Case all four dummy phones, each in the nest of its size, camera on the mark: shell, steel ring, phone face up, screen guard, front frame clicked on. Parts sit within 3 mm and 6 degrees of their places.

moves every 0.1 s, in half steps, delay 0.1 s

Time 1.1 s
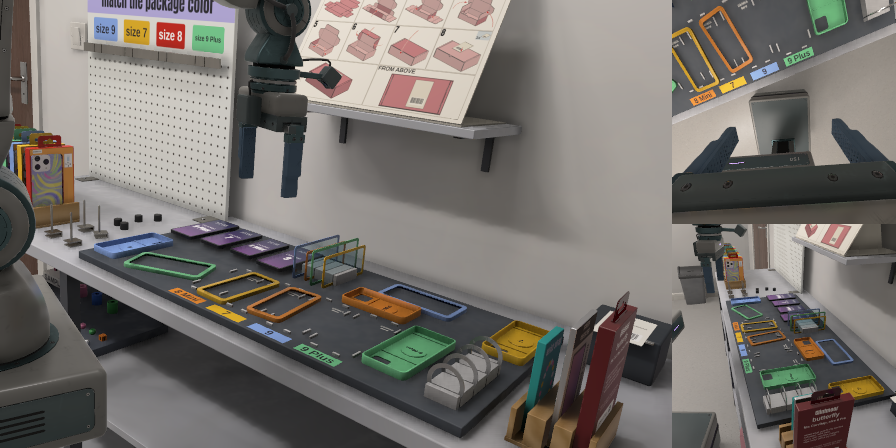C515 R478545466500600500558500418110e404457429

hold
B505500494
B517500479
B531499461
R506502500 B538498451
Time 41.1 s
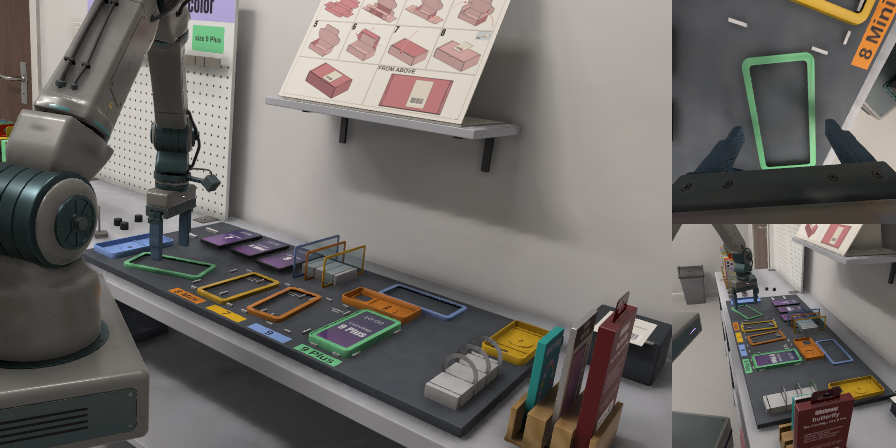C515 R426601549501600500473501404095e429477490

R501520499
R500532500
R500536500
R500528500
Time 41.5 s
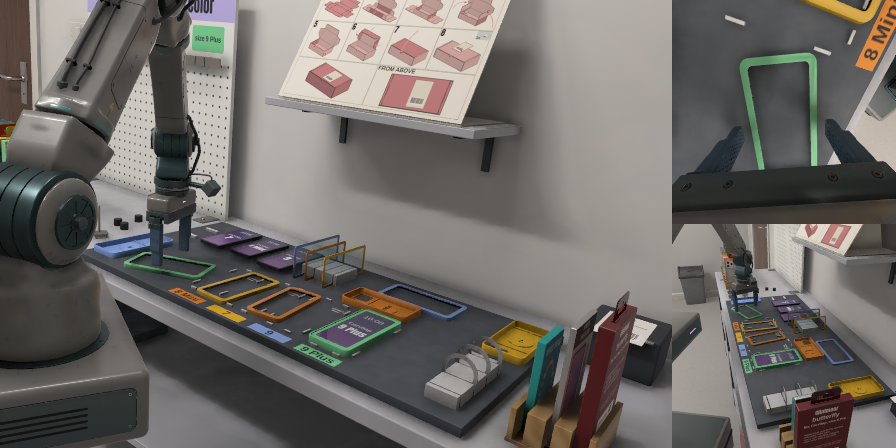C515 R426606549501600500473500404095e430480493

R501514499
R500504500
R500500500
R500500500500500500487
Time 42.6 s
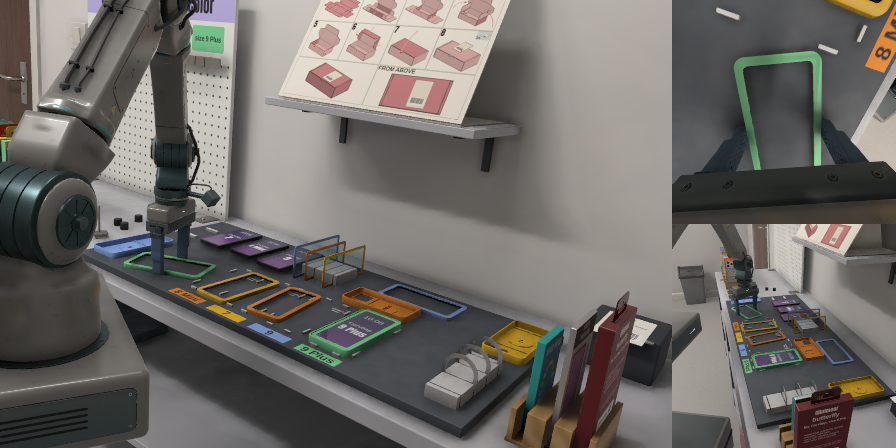C515 R427608549501600500473500404084e430481494

R518466487500494500500
R539468474500486500500
R568478455500474500500
R592490439500466500500
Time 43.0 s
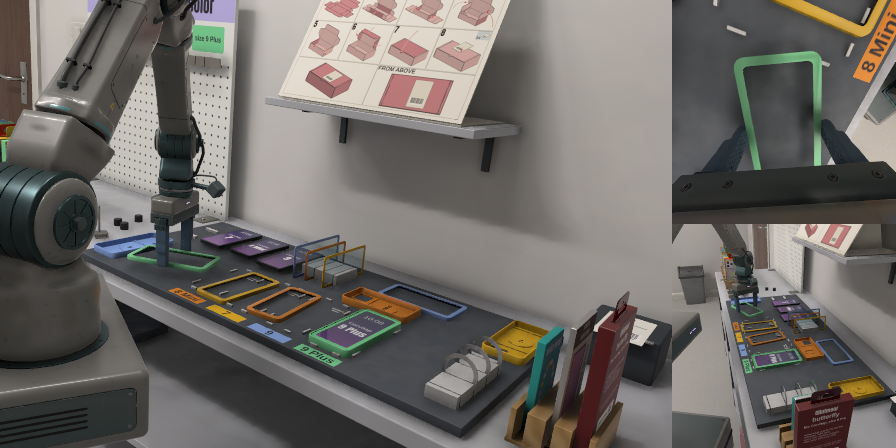C515 R432602546501600500479501402084e433476487

R605498429500462500500e566486446
R609498427500460500500
R609498427500460500500
R608498429499460501500
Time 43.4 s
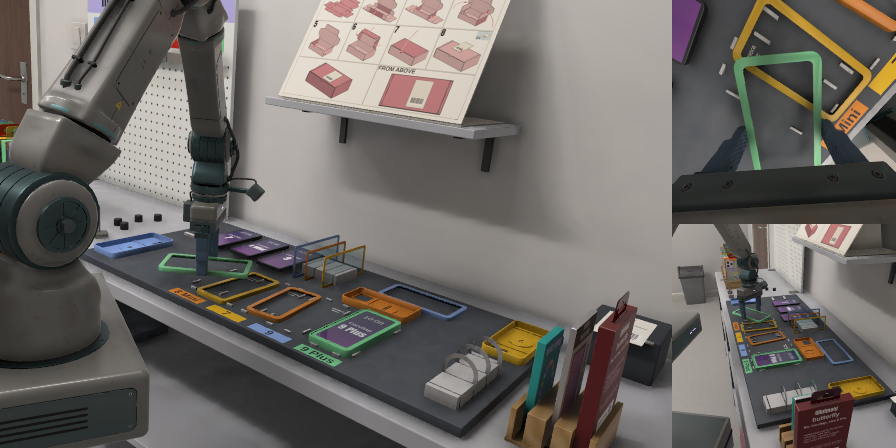C515 R453601532501600501506501400084e446474476

R606498427497460500500
R609498427499458499500
R608498426500458500500
R609498427500460500500
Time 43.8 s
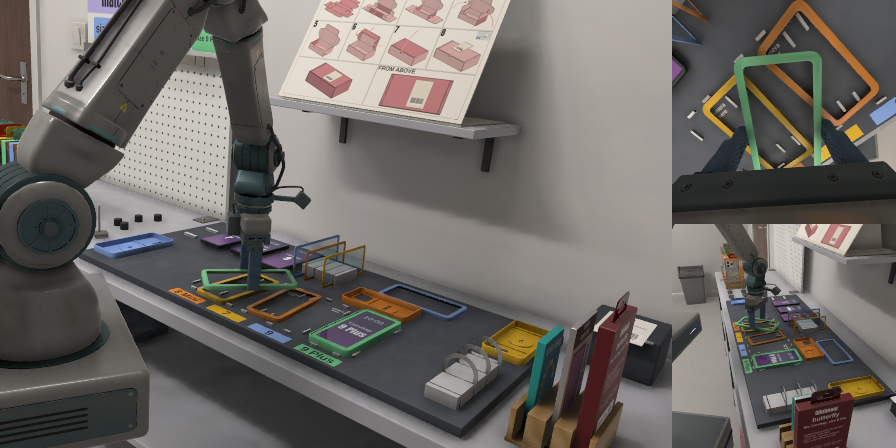C515 R474601517501600500534500406084e457474464

R609498427500460500500
R609498427500458500500
R609498427500458500500e553518434
R608498429500460497500e550522434
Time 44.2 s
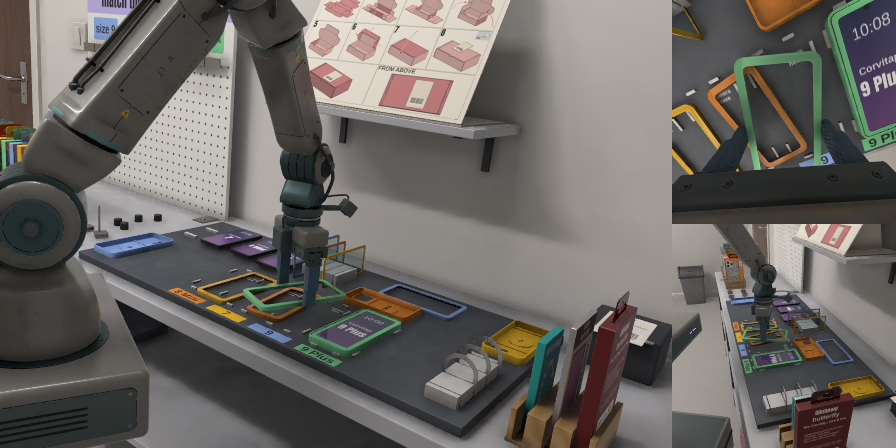C515 R499601501500600500562500421084e467476452

R598500433499464499500e543522441
R585498443500468500500
R559498462500478500500
R532500478500488500500
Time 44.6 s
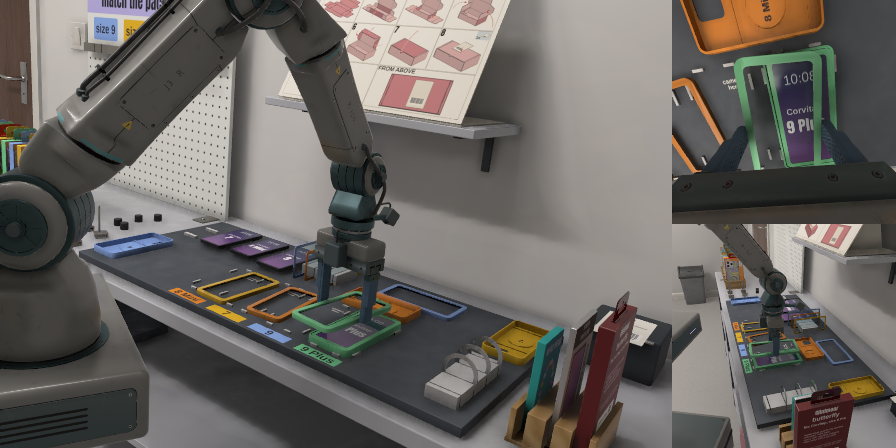C515 R515600490500600500576500436084e475481441

R511500494
R504500499499498499500
hold
hold
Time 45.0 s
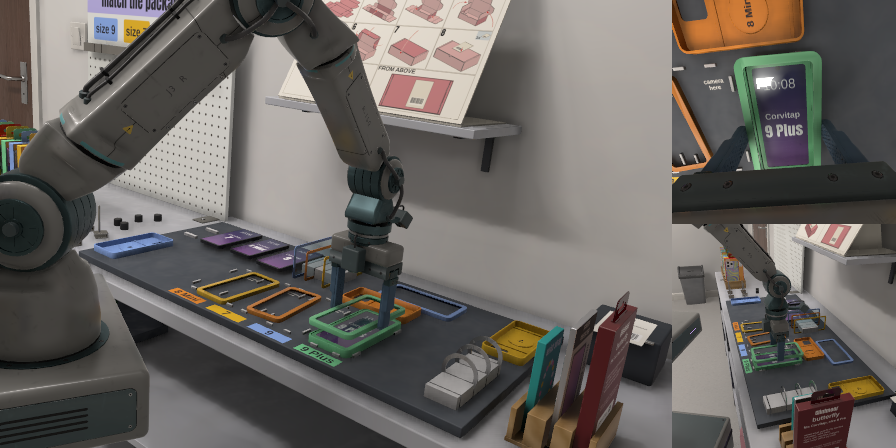C515 R518600488500600499579499438084e475481441

hold
hold
R497504500
R497510500503500500490
R500520500
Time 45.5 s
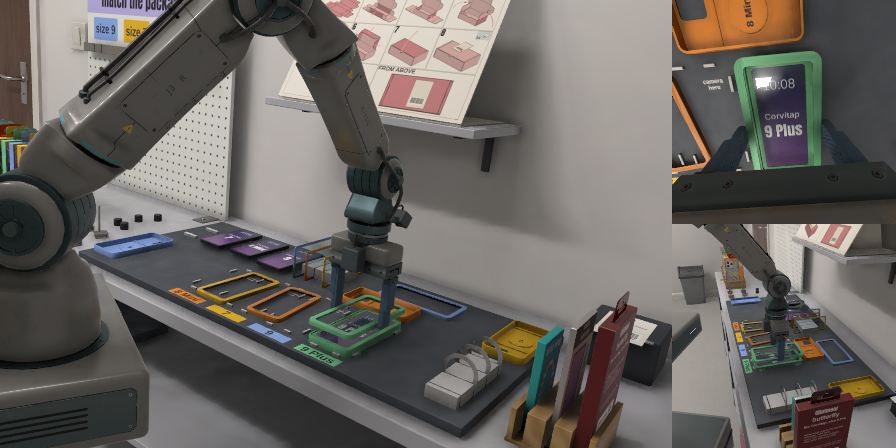C515 R517601488501600499579499438084e476481441

R500526500
R500524500
R500516500501500499500
R501510499
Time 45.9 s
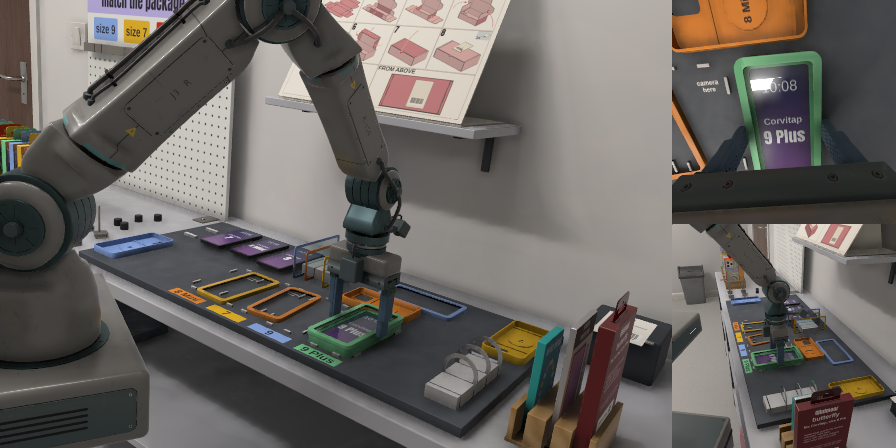C515 R517605488501600500579500438084e478483442

R500510500
R500518500
R500526500
R500532500
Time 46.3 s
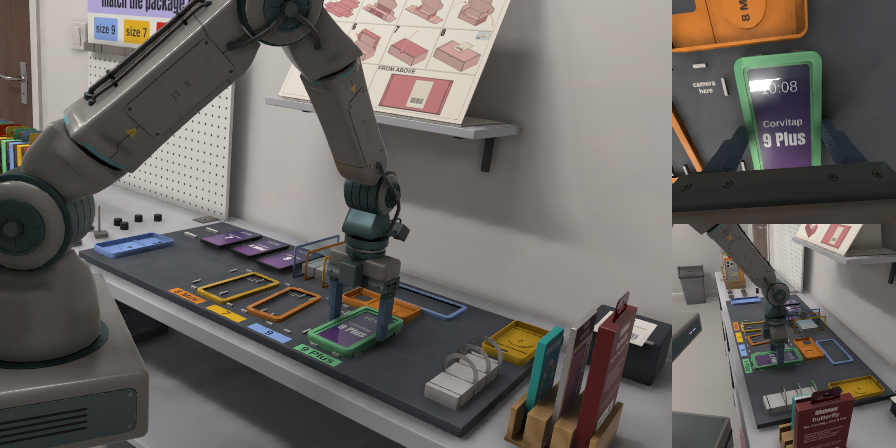C515 R517606488501600501579499438084e478484442

R500532500
R500534500
hold
R501530499
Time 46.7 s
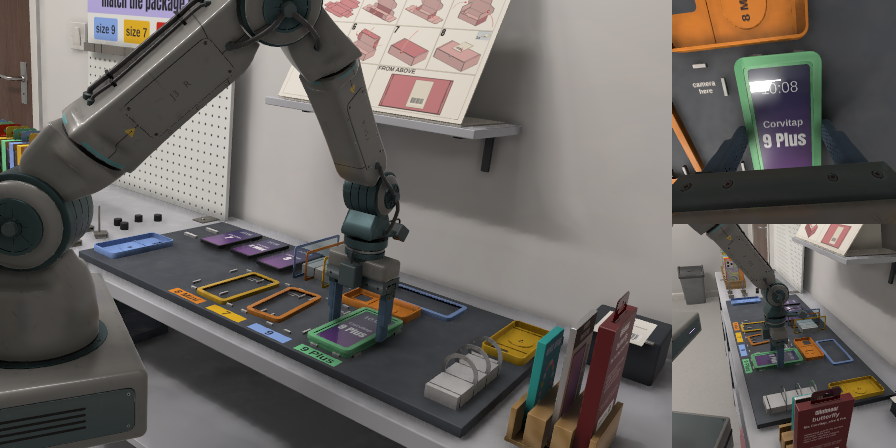C515 R517607488502600501579499438084e478484442

R501524499
R501512499
R500502500
R500496500
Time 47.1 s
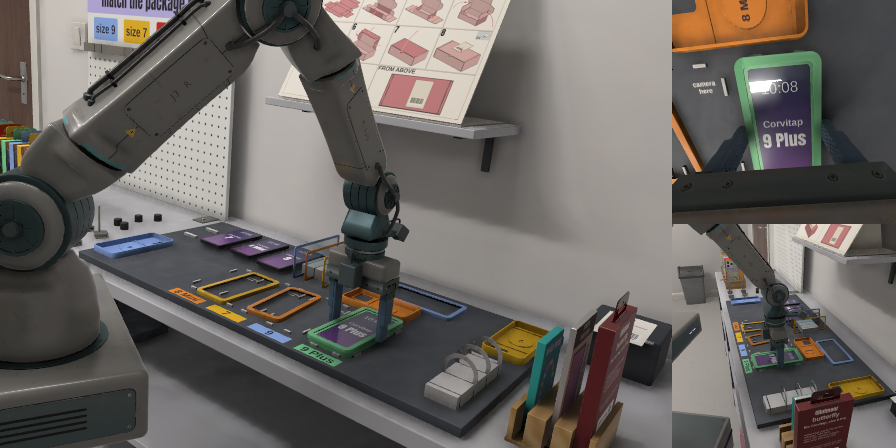C515 R517607488502600501579499438084e478483442

R500492500
hold
hold
hold
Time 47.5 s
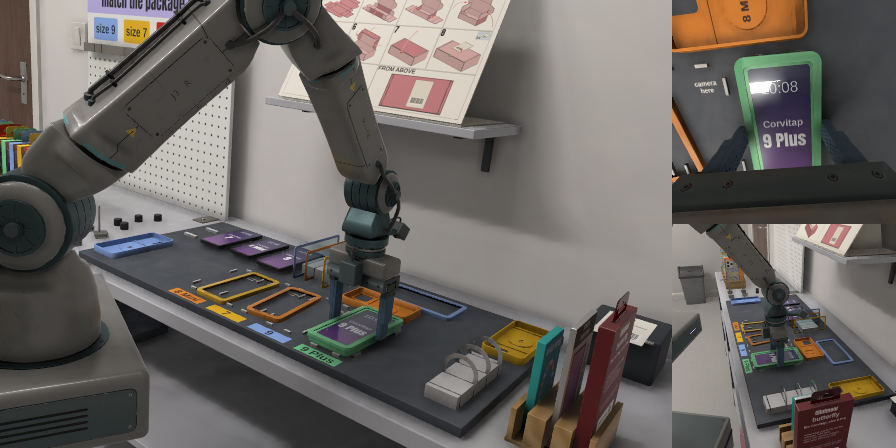C515 R517606488501600501579500438084e477483442

hold
R500500500
R500502500
R500504500500500500510
R500502500500500500508
hold
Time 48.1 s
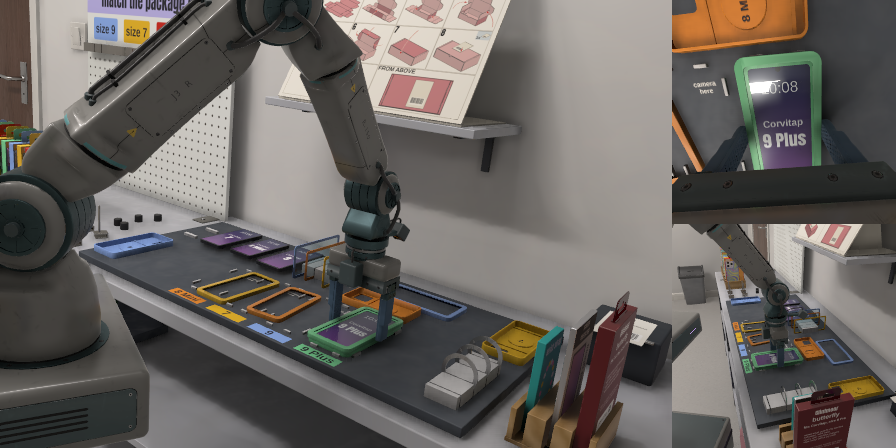C515 R518606488501600501579500438093e478483442

hold
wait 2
R499490499
R496478501
R483468512
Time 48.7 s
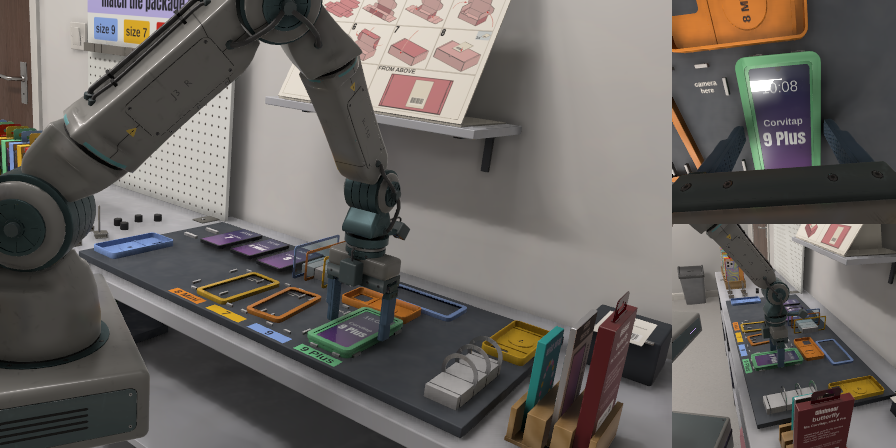C515 R517604488501600501579500438092e477482442

R467468526500500500496
R440480545
R416492561
R402502572499500501500
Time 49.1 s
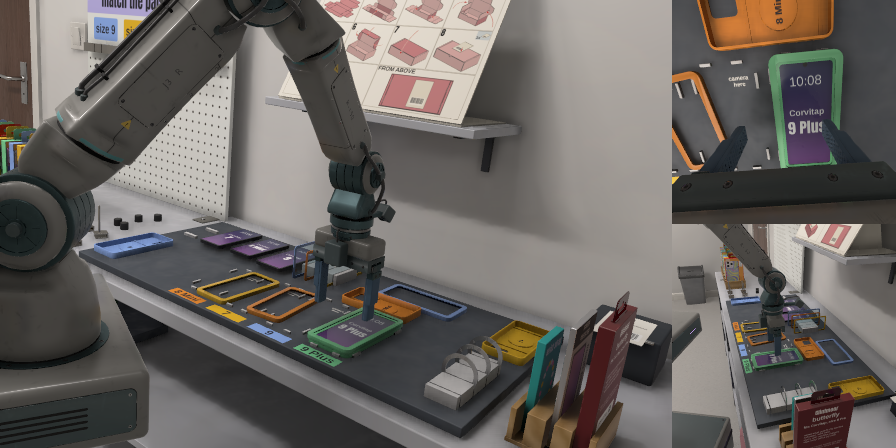C515 R507600496501600501579500438088e470478446

R400502575e473490551
R400502575499502501500e473494551
R398502574e470494554
R398502574e467496557
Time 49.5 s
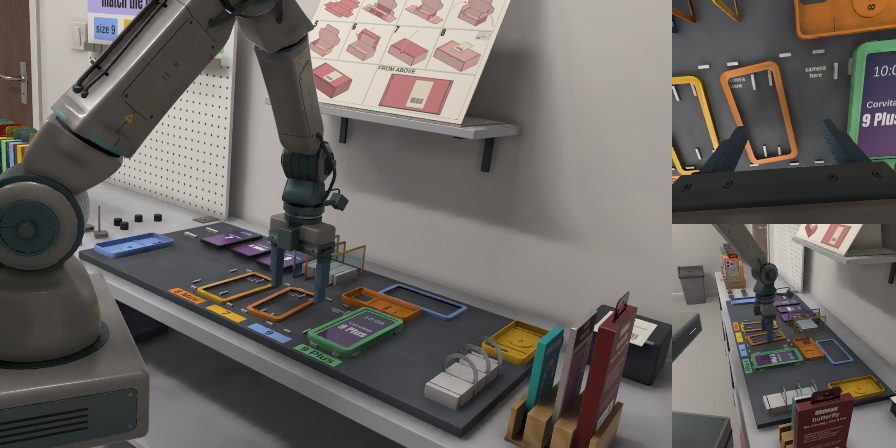C515 R486600511501600500578499438088e464476457

R399502573e468500556
R408502567
R420502557
R448502539
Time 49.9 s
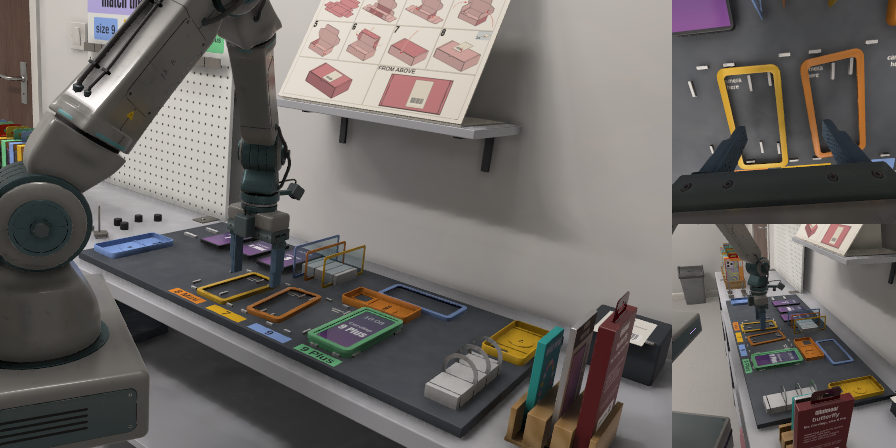C515 R468601525501600500578499438088e458476468

R472502520
R490500507
hold
hold
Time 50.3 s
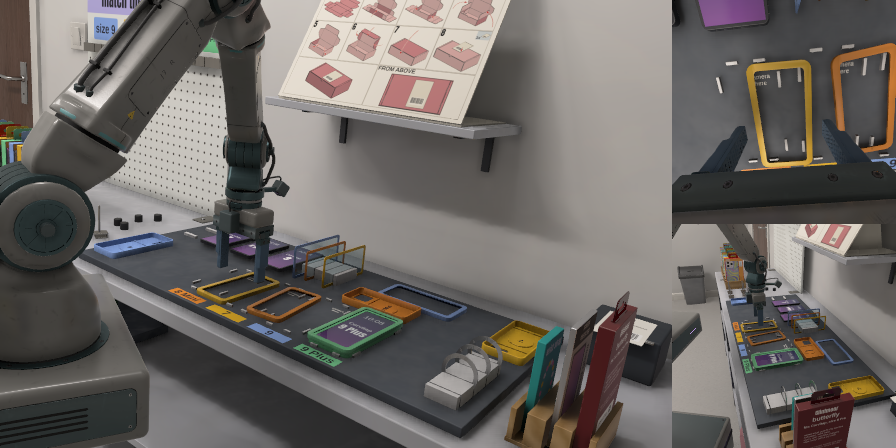C515 R464601528501600500578500438088e457476470

hold
R500506500
R500514500
R500528500
R500536500
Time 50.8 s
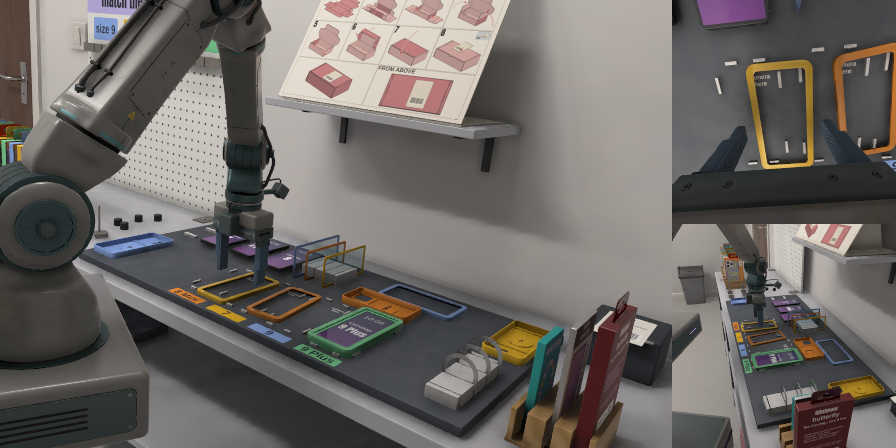C515 R464604528501600500578500438088e457478471

R500532500
R500520500
R500508500
hold
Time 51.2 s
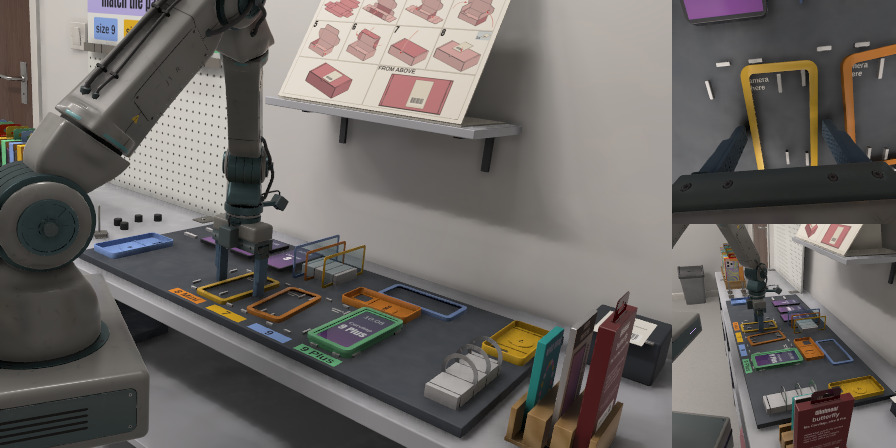C515 R464608528501600500578500438088e459480474

hold
R501500499500500500486
hold
hold
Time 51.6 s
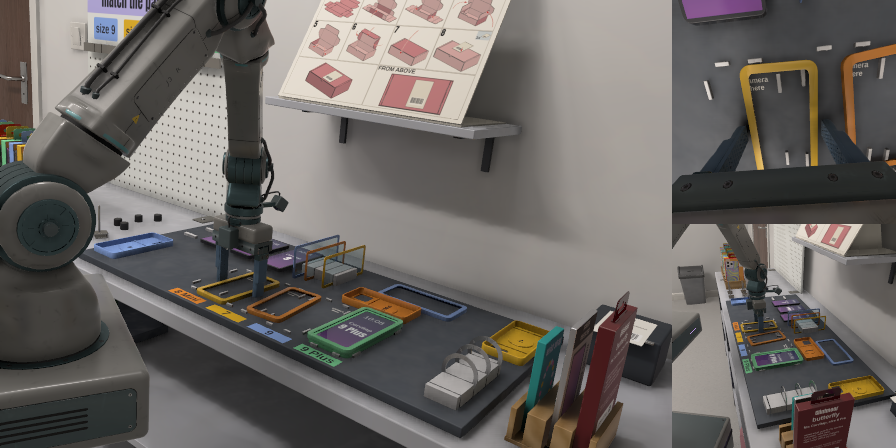C515 R464608528501600500578500438076e459480474

hold
hold
R500500500500500500497
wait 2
R499488501
R494474503
R481466517
R462468533
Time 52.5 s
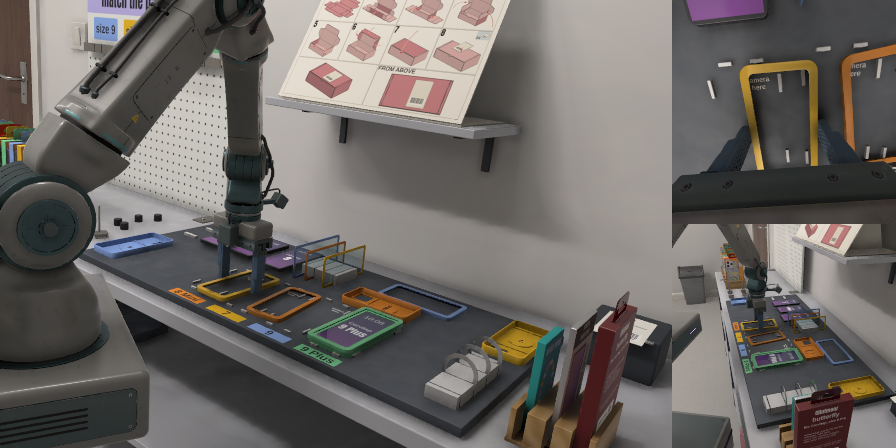C515 R463605528501600500578500438076e457478473

R435480556
R415492571
R409500577500498500500e471520559
R419500569
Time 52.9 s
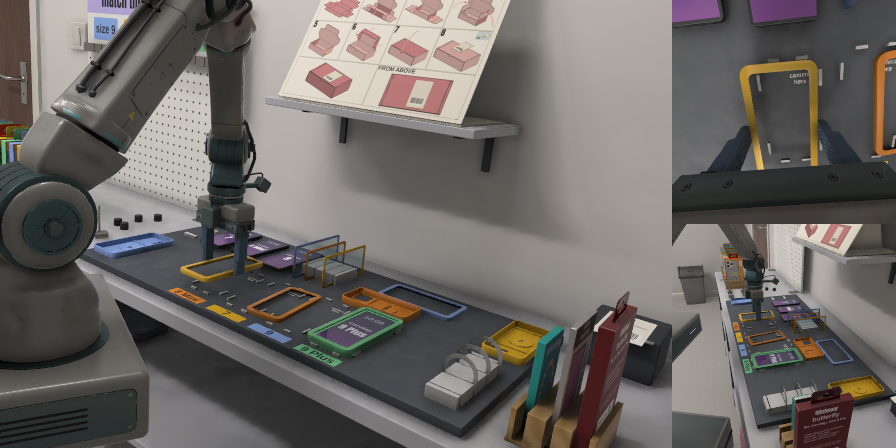C515 R450602540501600500578500438076e451479481

R444500546
R467500526
hold
hold
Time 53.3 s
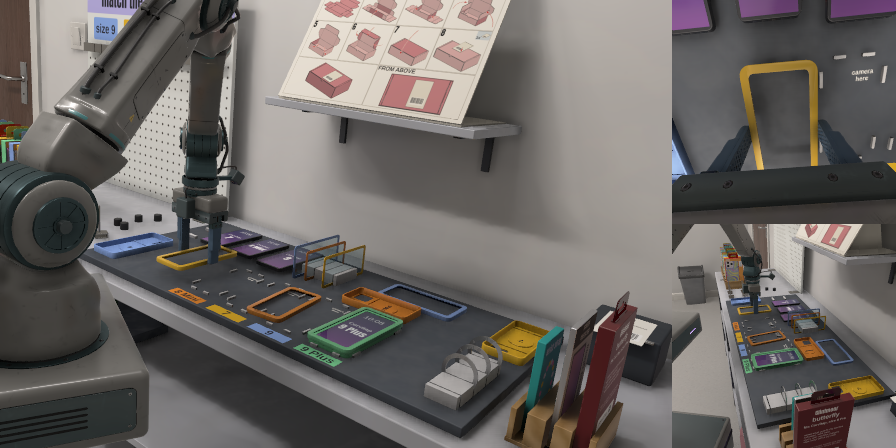C515 R439602549501600501579500438076e447481487

hold
R500504500
R500510500
R500522500
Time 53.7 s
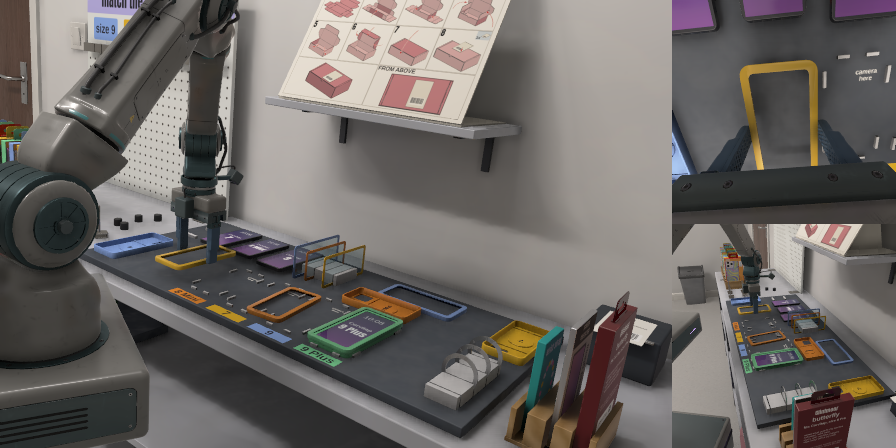C515 R439602549501600501579500438076e448482487

R500530500501500499500
R500528500
R500518500501498499500
hold
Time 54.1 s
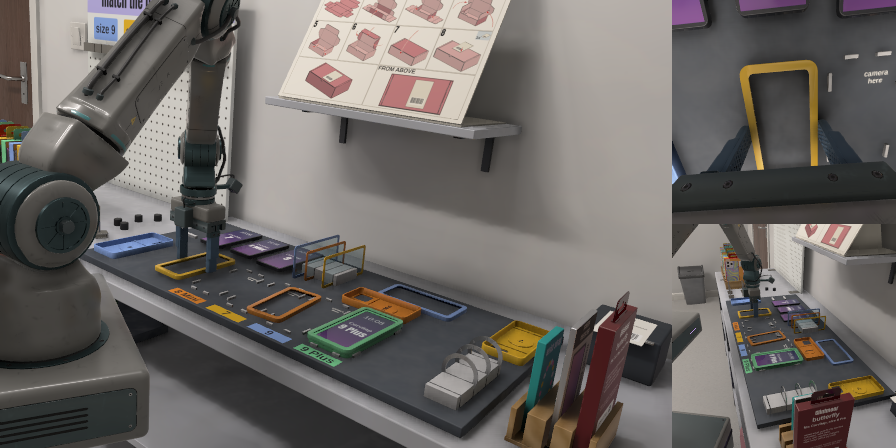C515 R439608549501600501579500438076e448484490

R500502500500500500507
hold
hold
hold
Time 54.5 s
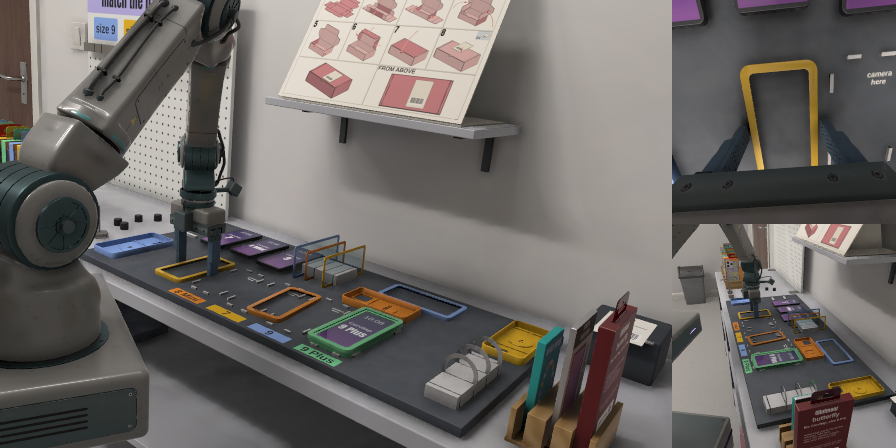C515 R439608549501600501579500439083e448484490

R501486499
R504474496500496500500
R519464483499486501500
R540466464494472503497
R568474444492456506500
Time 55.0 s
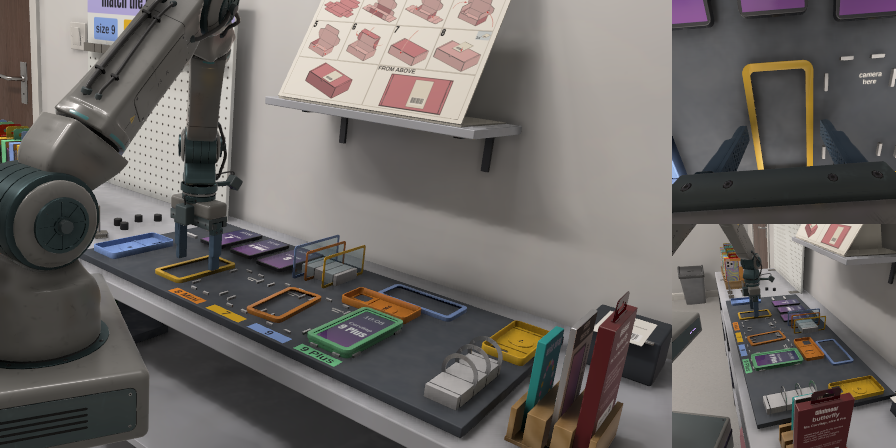C515 R443602546501600500584499446081e450481484

R589484425489440506500
R606490416487432504500e570502434
R613490417486430503500e564508437
R626494435484430502500e563518449
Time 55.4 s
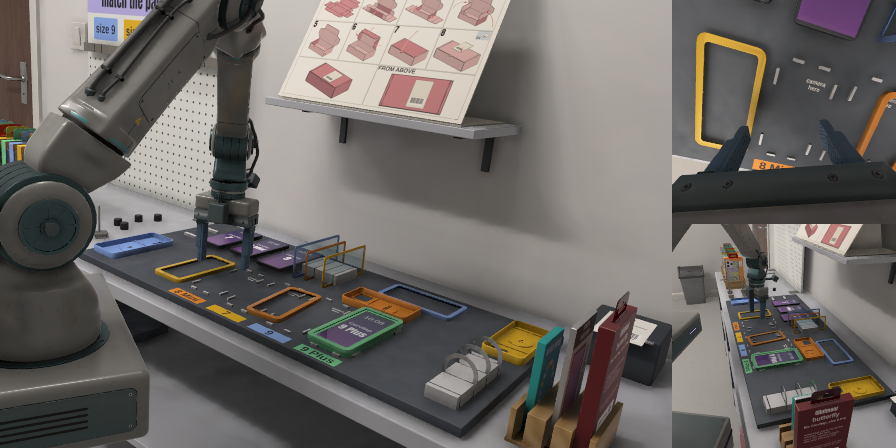C515 R460600532499600493598499481080e463481471

R638496455484428499500e559528465
R643498482484428496500
R640500496484430496500
R636500506484430493500
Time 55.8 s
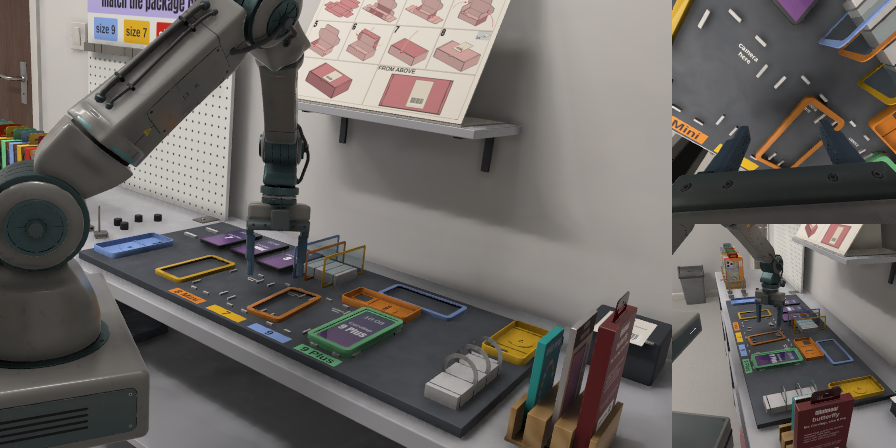C515 R491599524507598482593500536080e474488466

R635500507486430492500
R625500509490434490500
R609500508493442490500
R577500507494458492500
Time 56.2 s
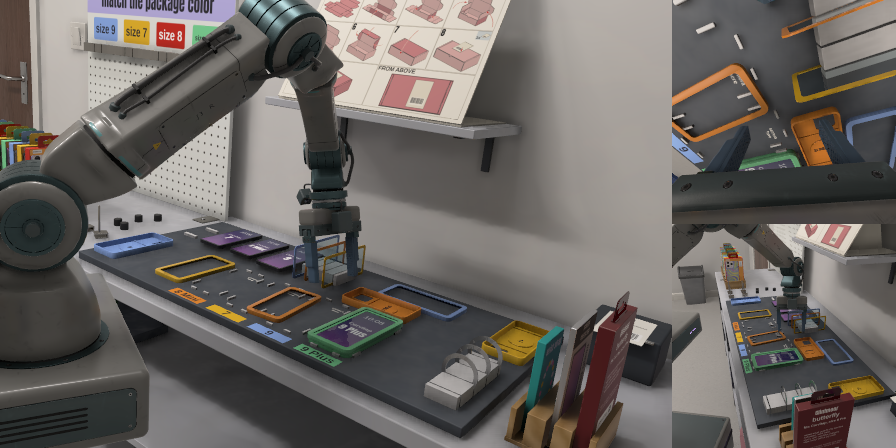C515 R513599525519596479572500569080e481495467

R543498505497476494500e511514497
R516500504
hold
hold
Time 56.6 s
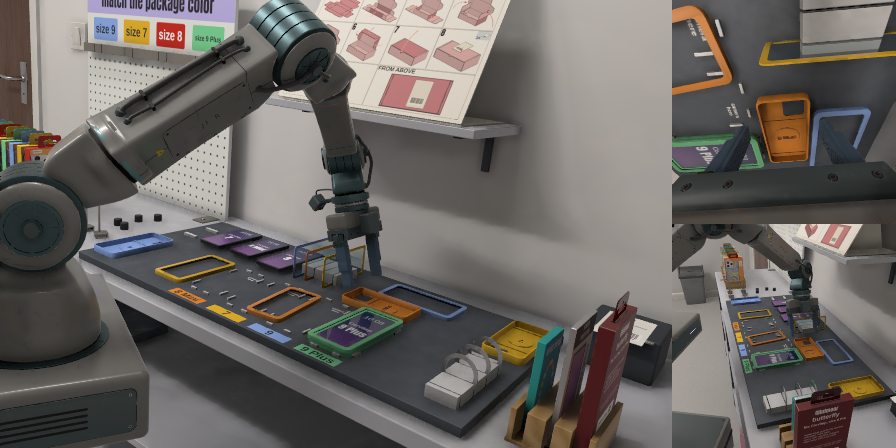C515 R522599526525595481561500579080e483497466

hold
hold
hold
R499500501
hold
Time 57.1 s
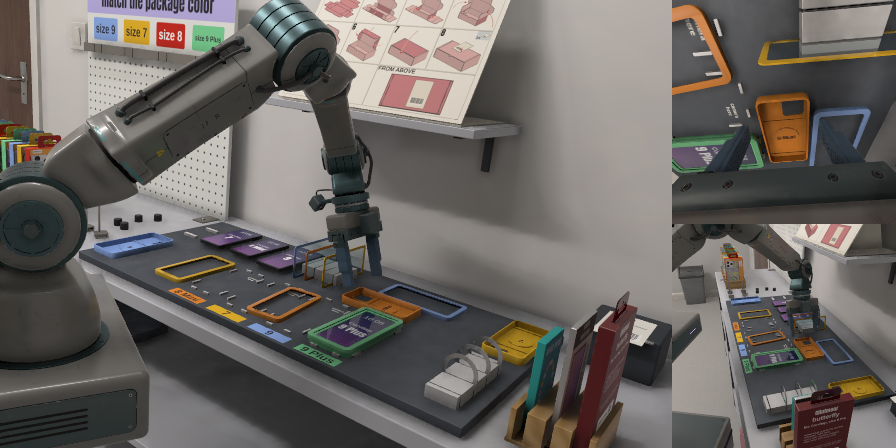C515 R521599526525595481561500579080e483497466

R499500501
hold
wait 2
R500506500
R500514500
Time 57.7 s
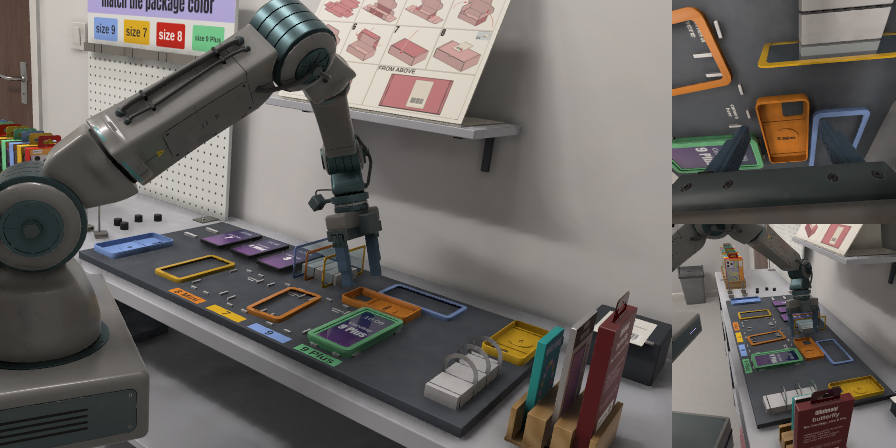C515 R521599526525595481561500579080e483497467

R500526500
R500534500
R501532499
R500522500
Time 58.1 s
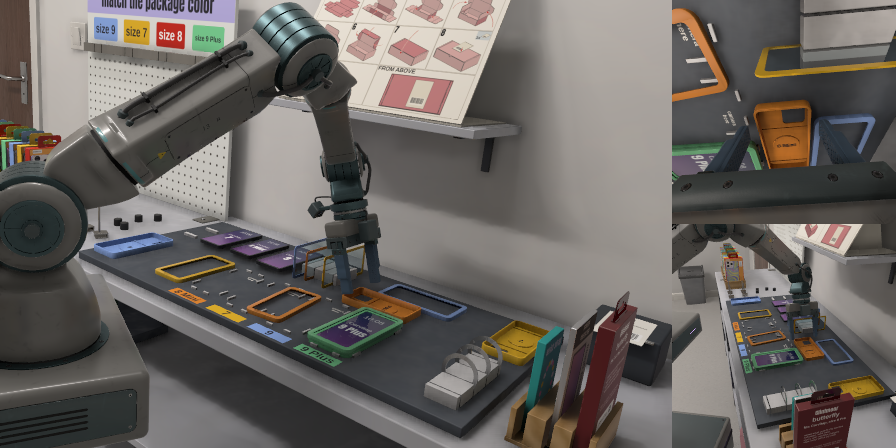C515 R521604526525595481561500579080e484500468

R500510500
hold
hold
R500498500500498500486
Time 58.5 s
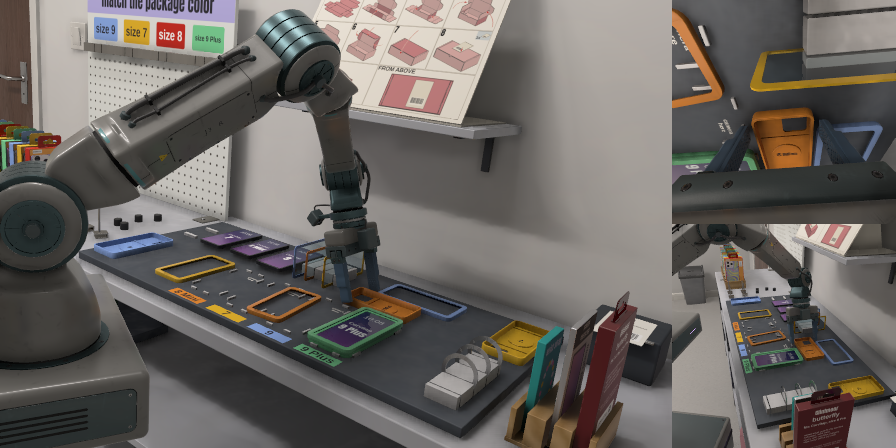C515 R521606526525595481561500579080e484501469

hold
R500500500500500500500
hold
hold
hold
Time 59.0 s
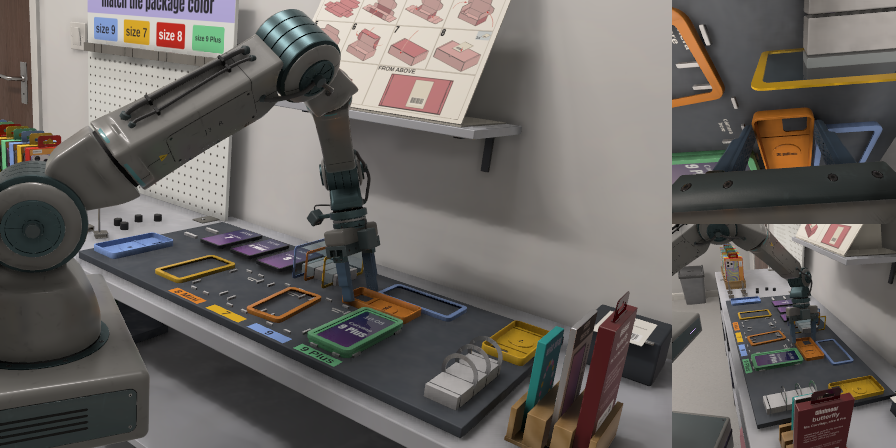C515 R521606526525595481560500580068e484501469

R499488499
R496474499500502500500
R484454496500512500500
R466446492500526500500
R443458487500544500500
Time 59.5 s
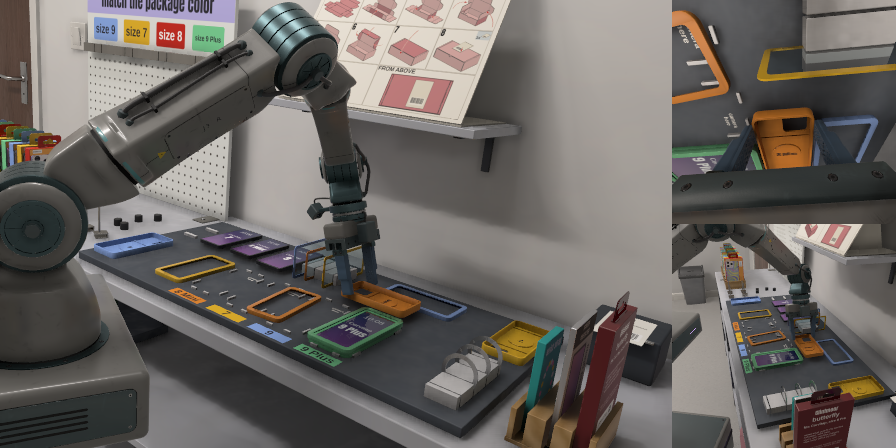C515 R519600526524595480565500576068e481496467

R422478483500560500500e475472506
R409496487500568500500
R408500497500572500500
R408504517499572501500
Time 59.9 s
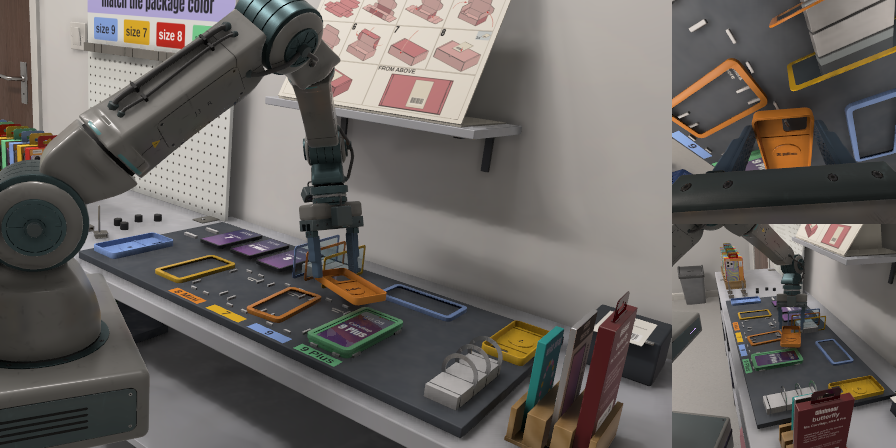C515 R504596523515595473590499544068e476491470

R410506536499572501500
R413508547499572501500
R413510552500572500500
R415510554500572500500e487516540
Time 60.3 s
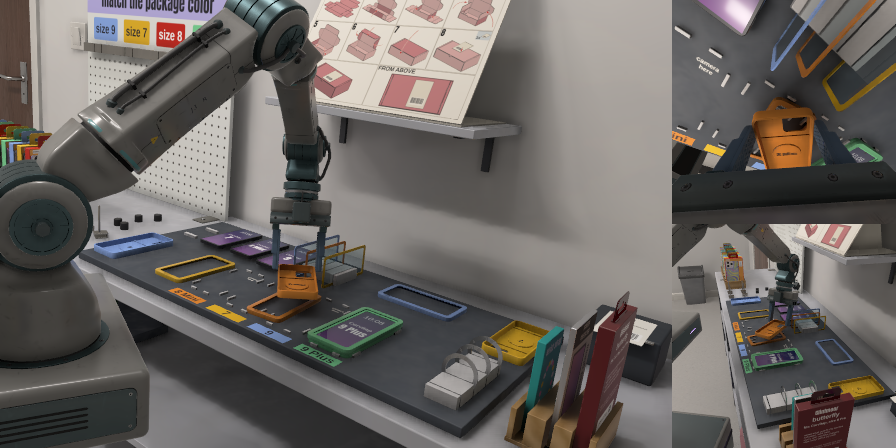C515 R486597530499595469600499495068e471492479

R416510555500570500500
R423508551500566500500
R434506542500556500500
R455504529501538501500
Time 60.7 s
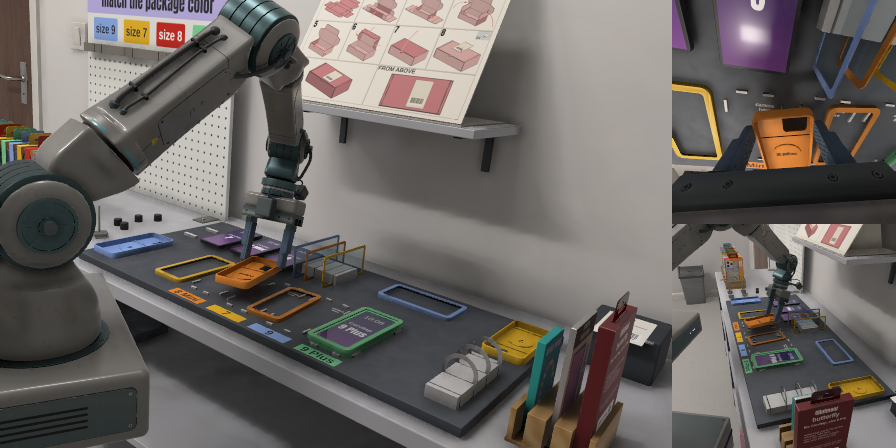C515 R469599541486595473587499450068e468494485

R476502516501522501500
R492500506
R496500501
hold
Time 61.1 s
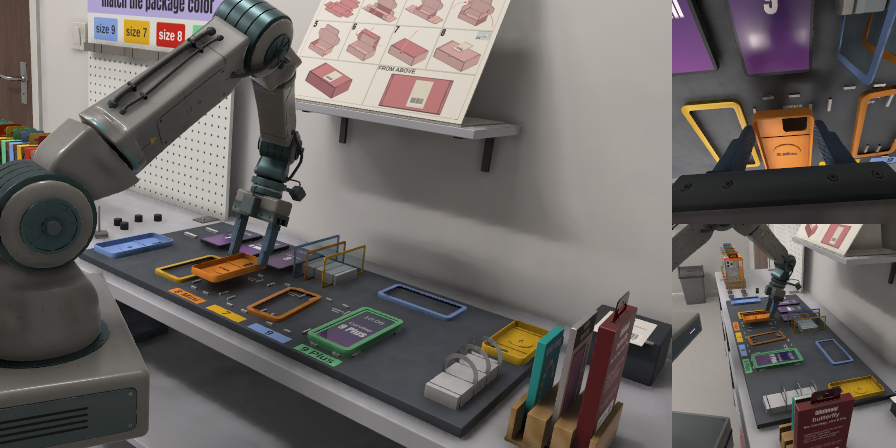C515 R465600544481595476579500438068e467494486

hold
hold
R500504500
R500510500
R500522500
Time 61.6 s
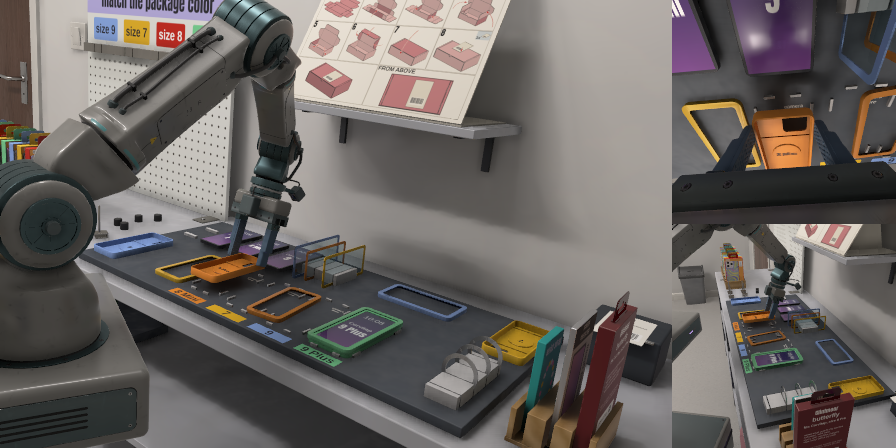C515 R465601544481595476579500439068e467495487

R500530500
R501528499
R501518499
R501508499500500500497
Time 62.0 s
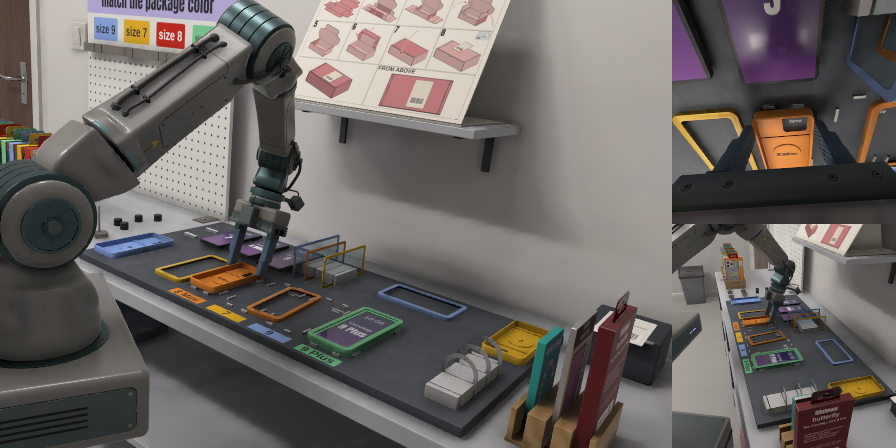C515 R465606544481595476579500439069e468497488

R501506499500500500508
hold
hold
R500500500
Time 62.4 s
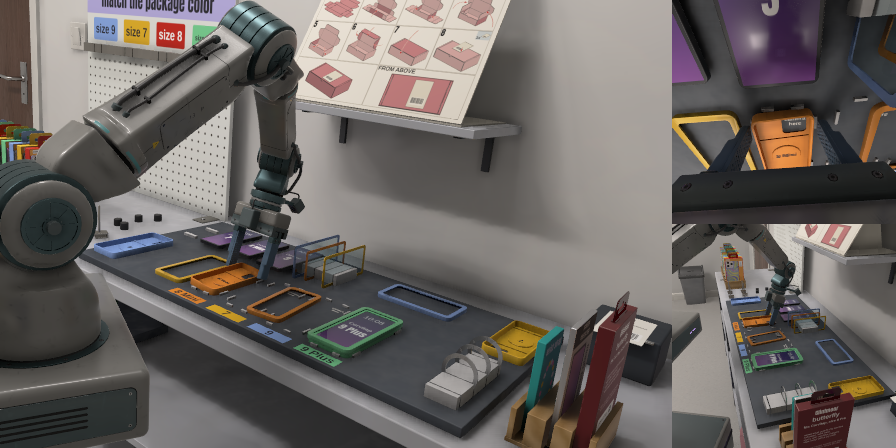C515 R465607544481595476579500439077e468498488

hold
hold
R500498500500500500490
hold
R500500500
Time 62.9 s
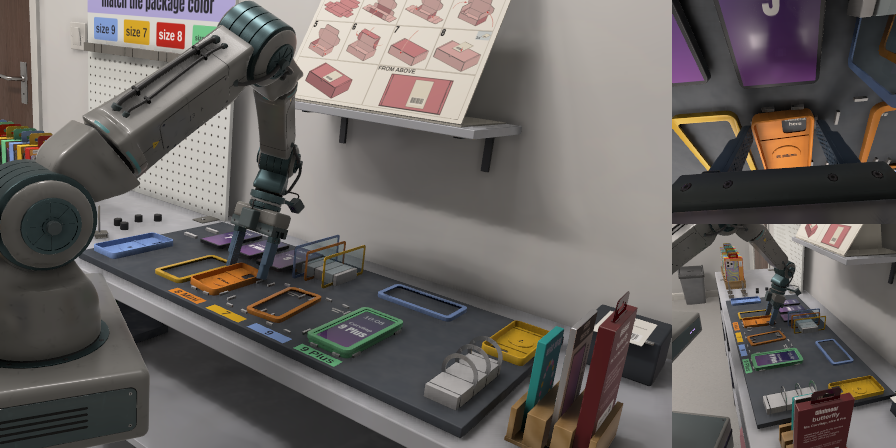C515 R465606544481595476579500439069e468498488

hold
R500500500500500500497
hold
R501500499
hold
R501500499500500500508
hold
